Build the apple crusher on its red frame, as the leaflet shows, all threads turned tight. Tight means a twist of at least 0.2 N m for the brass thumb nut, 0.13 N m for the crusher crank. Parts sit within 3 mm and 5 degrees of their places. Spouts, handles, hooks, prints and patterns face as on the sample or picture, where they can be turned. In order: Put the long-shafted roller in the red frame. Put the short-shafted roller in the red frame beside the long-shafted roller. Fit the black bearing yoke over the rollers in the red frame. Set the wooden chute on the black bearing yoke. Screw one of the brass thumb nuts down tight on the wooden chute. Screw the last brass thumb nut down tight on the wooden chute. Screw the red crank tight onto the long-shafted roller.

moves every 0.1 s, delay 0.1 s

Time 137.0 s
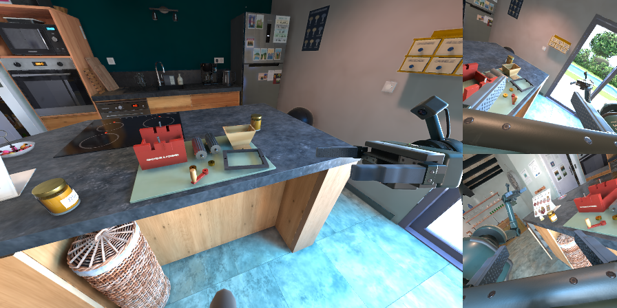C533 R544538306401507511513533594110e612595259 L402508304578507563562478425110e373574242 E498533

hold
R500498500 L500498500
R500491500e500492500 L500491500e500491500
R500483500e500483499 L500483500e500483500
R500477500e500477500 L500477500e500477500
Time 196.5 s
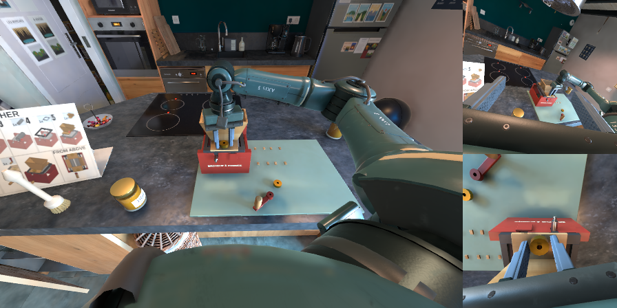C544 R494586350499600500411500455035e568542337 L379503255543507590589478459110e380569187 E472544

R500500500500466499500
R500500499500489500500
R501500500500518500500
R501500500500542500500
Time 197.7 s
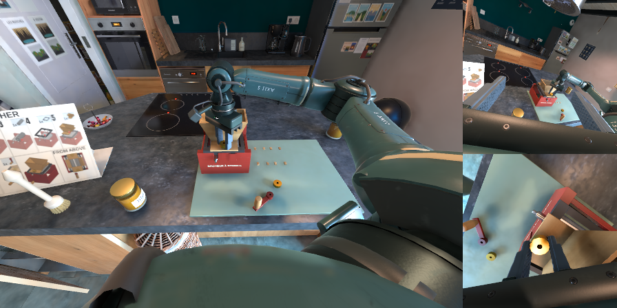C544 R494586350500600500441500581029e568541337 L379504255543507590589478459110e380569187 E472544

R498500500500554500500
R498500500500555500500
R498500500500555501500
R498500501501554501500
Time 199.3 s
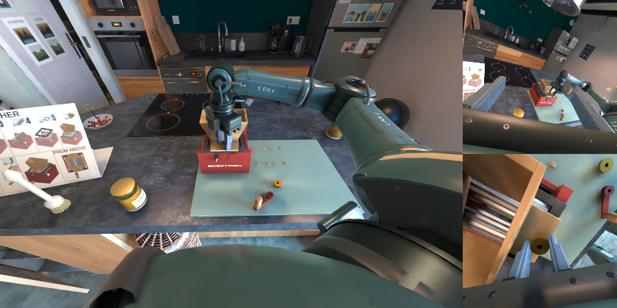C544 R494587350499600500552500415029e568542338 L379504255543507590589478459110e380569187 E472544

R501500502500532499500
R501500501500513499500
hold
hold
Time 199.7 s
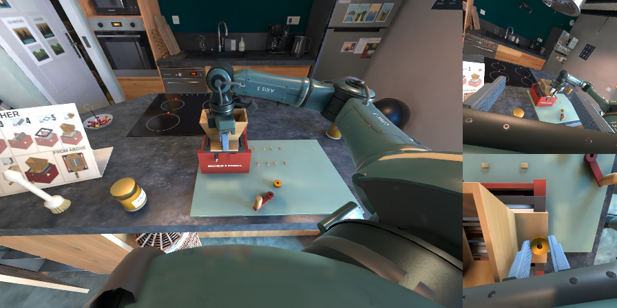C544 R493587350500600500526500403029e568542338 L379504255543507590589478459110e380569187 E472544

R501500501500497500510
R501500501500492500507
R500500501500475500500
R500500500500457500500
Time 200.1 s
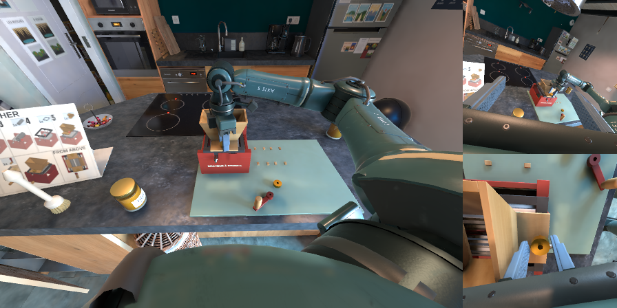C544 R494587350500600500542500409036e568542337 L379504255543507590589478459110e380569187 E472544

R500500500500448500500
R500499500500447500500
R500499500500446500500
R500500500500446500500
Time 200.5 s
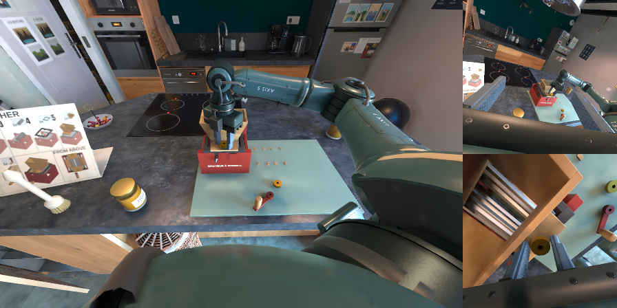C544 R494586350500600500590500456036e568542337 L379504255543507590589478459110e380569187 E472544

R500500500500447500500e501496500
R500500500501447500500
R500500500501446500500
R500500500500446500500
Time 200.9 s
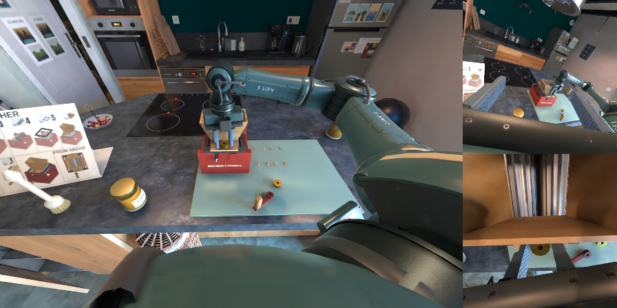C544 R494586350500600501591500542036e568541338 L379504255543507590589478459110e380569187 E472544

R500500500500447500500
R500500500500447500500
R500500500500446500500
R500500500500446500500
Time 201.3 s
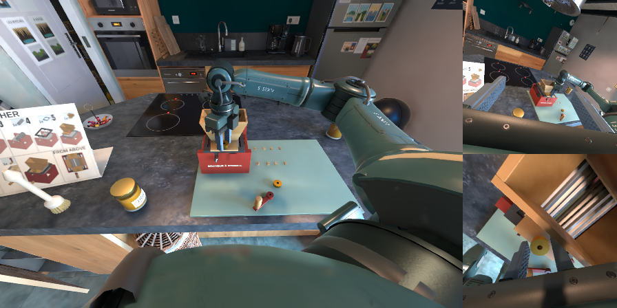C544 R494586350500600500534500594036e568542337 L379504255543507590589478459110e380569187 E472544

R500500500500446500500
R500500500500447500500
R500500500500446500500e501496500
R500500500500446500500
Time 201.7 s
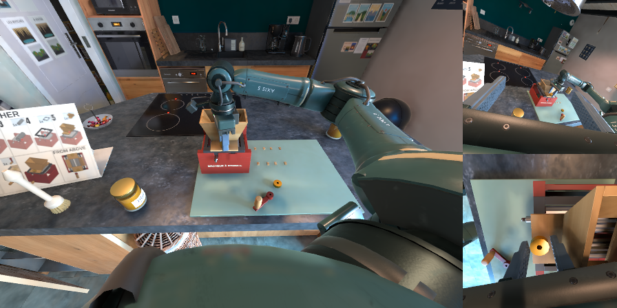C544 R494586350500600500456500590036e568541337 L379504255543507590589478459110e380569187 E472544

R500500500500447500500
R500500500500447499500
R500500500500447499500
R500500500500446500500
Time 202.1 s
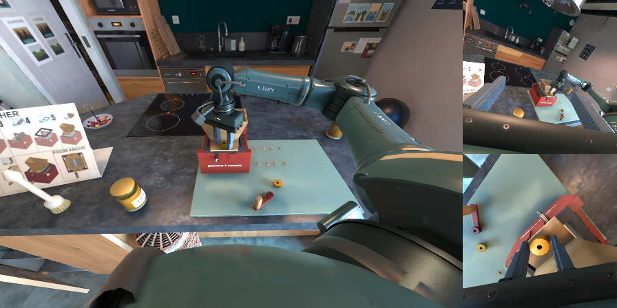C544 R494586350500600500405500532036e568541338 L379503255543507590589478459110e380569187 E472544

R500500500500446500500
R500500500500446500500
R500500500500446500500
R500500500500450500482
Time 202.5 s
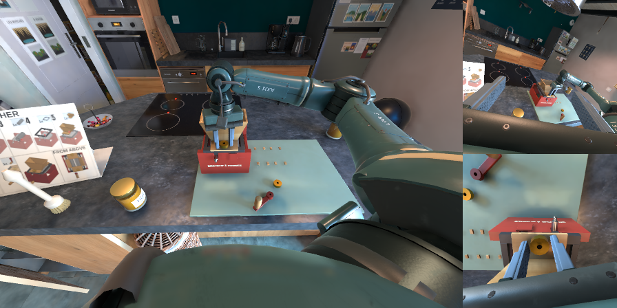C544 R494586350500600500411500455036e568542337 L379503255543507590589478459110e380569187 E472544

R500500500500466500500
R500500500500488500500
R500500500500518500500e501495500
R500500500500542500500
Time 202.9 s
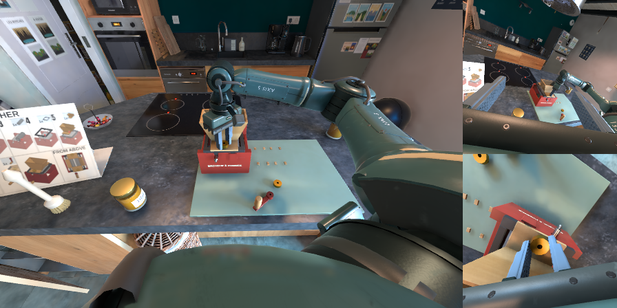C544 R494586350500600500421500439029e568541337 L379503255543507590589478459110e380569187 E472544

R500500500500552500500
R500500500500554500500
R500500500500555500500
R500500500500555500500
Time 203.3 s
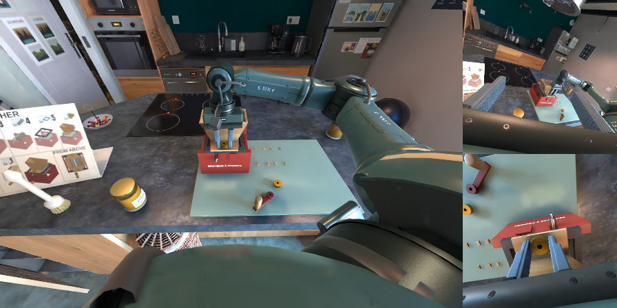C544 R494586350500600500401500513029e568541337 L379504255543507590589478459110e380569187 E472544

R500500500500554500500
R499500500500555500500
R499500500500555500500
R499500500500554500500
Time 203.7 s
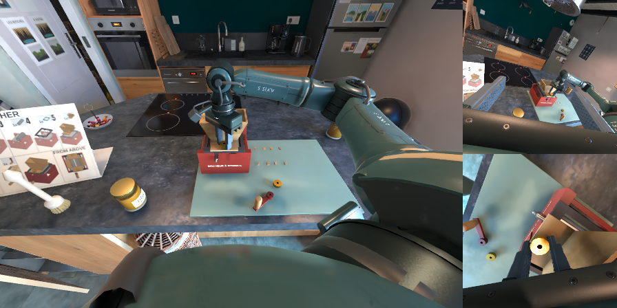C544 R494587350500600500441500581029e567542338 L379504255543507590589478459110e380569187 E472544

R499500500500554500500
R499500501500554500500e501497500
R499500501500555500500
R499500501500555500500
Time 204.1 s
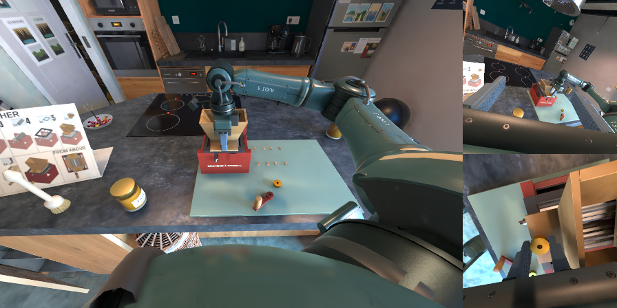C544 R494587350500600500517500599029e568541338 L379504255543507590589478459110e380569187 E472544

R499500501500555500500
R499500501500554500500
R499500501501555500500
R499500501501554500500
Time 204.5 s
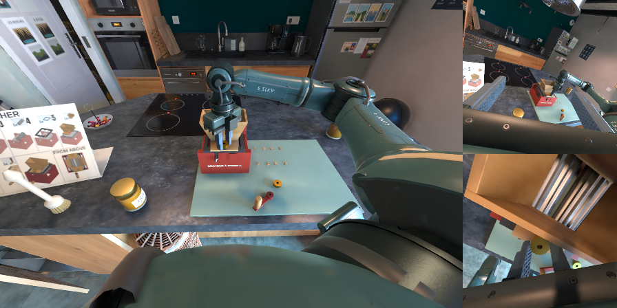C544 R494587350500600500583500555029e568542338 L379504255543507590589478459110e380569187 E472544

R499500501501554500500
R499500502501554500500
R499500502501555500500e501497500
R500500502501554500500
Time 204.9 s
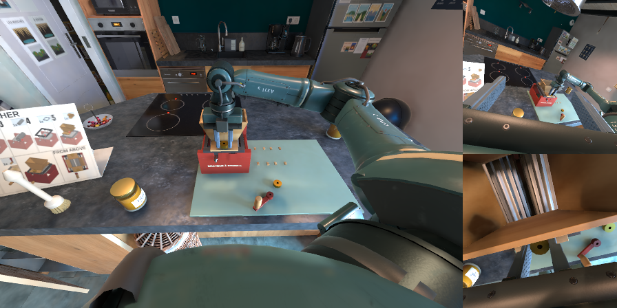C544 R494587350500600500598500480029e568542338 L379504255543507590589478459110e380569187 E472544

R500500502500555500500
R500500501500555500500
R500500501500555500500
R500500501500552500500
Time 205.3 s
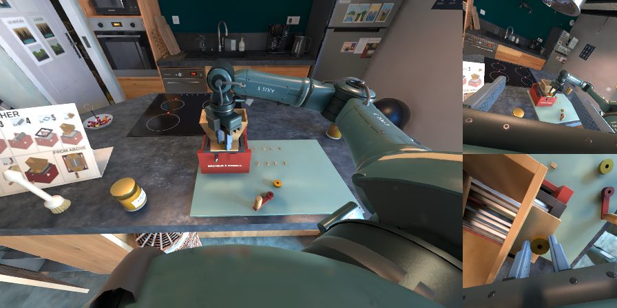C544 R494587350500600500553500415029e568542337 L379504255543507590589478459110e380569187 E472544

R500500501500533500500
R500500501500512500500
hold
hold
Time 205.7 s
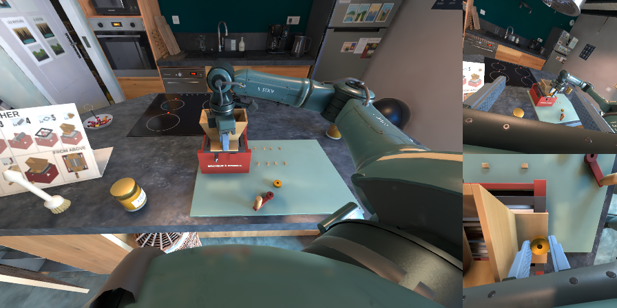C544 R494587350500600500526500403029e568542338 L379504255543507590589478459110e380569187 E472544

R500500501500498500510
R500500501500493500506
R500500501500475500500
R500500500500456500500
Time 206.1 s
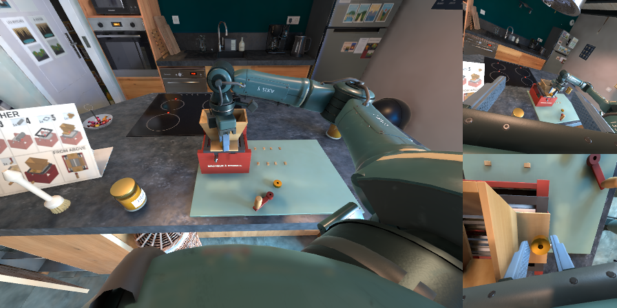C544 R494587350499600500541500409035e568542337 L379504255543507590589478459110e380569187 E472544

R500500499500447500500
R500500500500446500500e501496500
R500500500500447500500
R500500500501446500500
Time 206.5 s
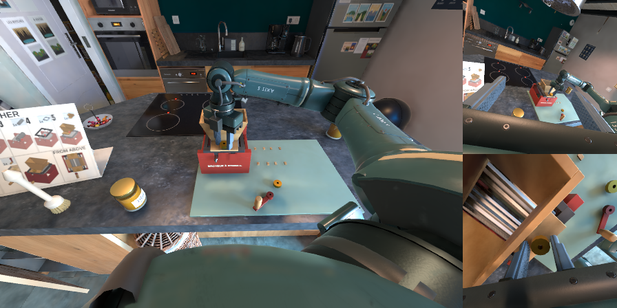C544 R494587350500600500593500464035e568541337 L379504255543507590589478459110e380569187 E472544

R500501500500446500500
R500500500500447500500
R500500500500447500500
R500500500500446500500
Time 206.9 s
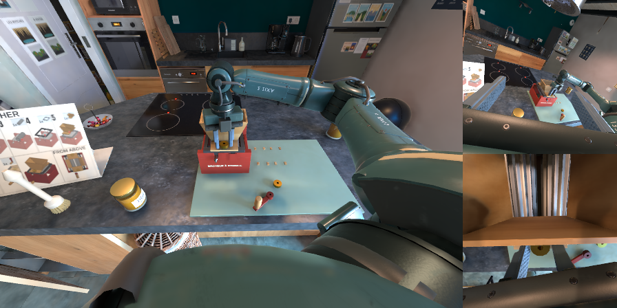C544 R494587350500600500591500542035e568542337 L379504255543507590589478459110e380569187 E472544

R500500500500446500500
R500500500500447500500
R500500500500446500500e501496500
R500500500500446500500
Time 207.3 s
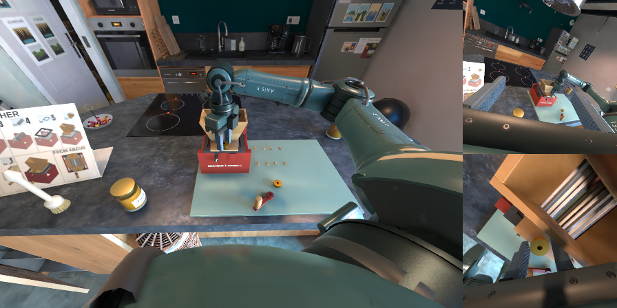C544 R494587350500600500533500594035e568541338 L379504255543507590589478459110e380569187 E472544

R500500500500447500500
R500500500500447500500
R500500500500446500500
R500500500500446500500
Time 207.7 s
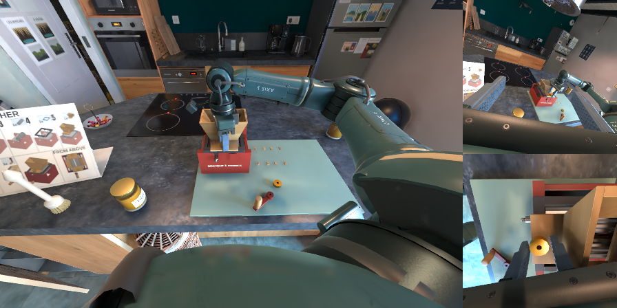C544 R494587350500600500456500590035e568541338 L379503255543507590589478459110e380569187 E472544

R500500500500446500500
R500500500500447500500
R500500500500447500500
R500500500500446500500
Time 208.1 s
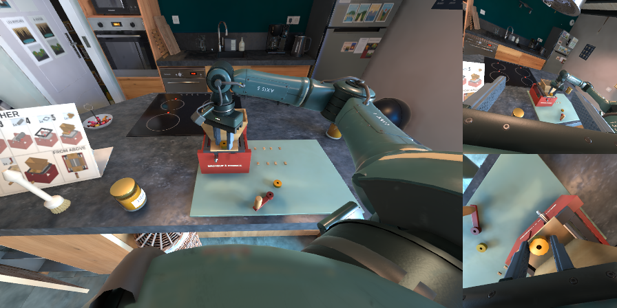C544 R494587350500600500405500532035e568542337 L379503255543507590589478459110e380569187 E472544

R500500500500445500500e500498500
R500500500500446500500
R500500500500446500500
R501500500500450500482
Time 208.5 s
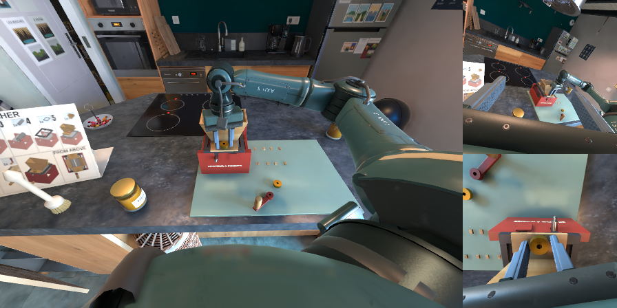C544 R494587350500600500411500454035e568542337 L379504255543507590589478459110e380569187 E472544

R501500500500467500500
R500500500500489500500
R500500500500518499500
R500500500500542500500e500498500
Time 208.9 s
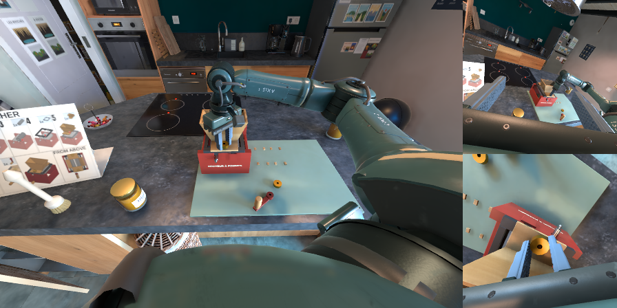C544 R494587350500600500421500439029e568542337 L379504255543507590589478459110e380569187 E472544

R500500500500552500500
R500500500500554500500
R500500500500555500500
R500500500500554500500
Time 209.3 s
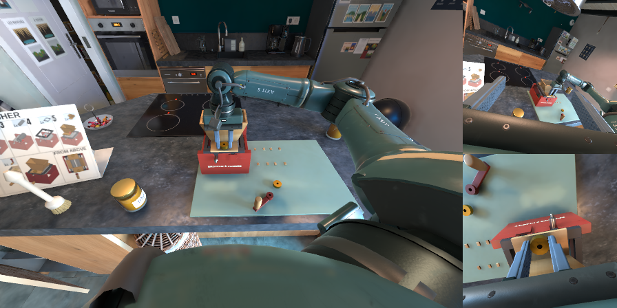C544 R494587350500600500401500513029e568542337 L379504255543507590589478459110e380570187 E472544

R500500500500554500500
R499501500500555500500e501498500
R499501500500555500500
R499501500500554500500
